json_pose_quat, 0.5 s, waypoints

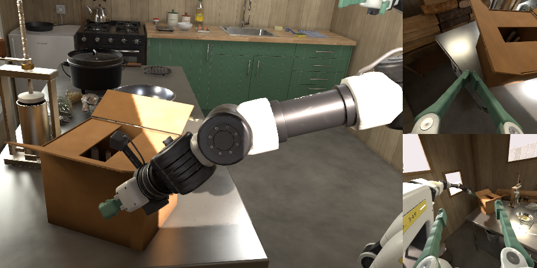R 342 -112 561, 10 99 -8, 100 -10 2, 124. L 499 864 202, 72 -1 -69, 0 -100 1, 0. Camera 23 1275 658, 50 -76 -42, -81 -58 7
{"right": {"position": [0.342, -0.112, 0.561], "rotation": [0.450, -0.541, -0.499, -0.506], "gripper": 0.124}, "left": {"position": [0.499, 0.864, 0.202], "rotation": [0.004, 0.920, -0.001, 0.391], "gripper": 0.000}}

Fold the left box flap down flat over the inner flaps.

{"right": {"position": [0.341, -0.113, 0.561], "rotation": [0.450, -0.540, -0.499, -0.506]}, "left": {"position": [0.528, 0.825, 0.268], "rotation": [-0.015, 0.920, 0.033, 0.391]}}
